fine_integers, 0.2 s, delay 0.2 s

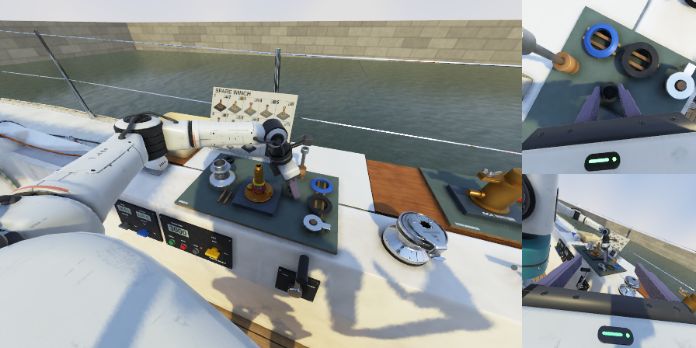R 258 -301 275, 49 87 -7, 86 -46 21, 128. L 581 190 36, 26 -22 -94, -64 -77 0, 41. Base. Head 33 40. Camera 142 46 496, 64 41 -65, 54 -84 0
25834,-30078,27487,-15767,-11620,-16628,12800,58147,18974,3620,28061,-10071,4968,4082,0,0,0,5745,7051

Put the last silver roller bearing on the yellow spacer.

25805,-30090,27495,-15764,-11622,-16631,12800,57824,19636,10821,29060,-7699,5169,3487,-2,0,1,5722,7055
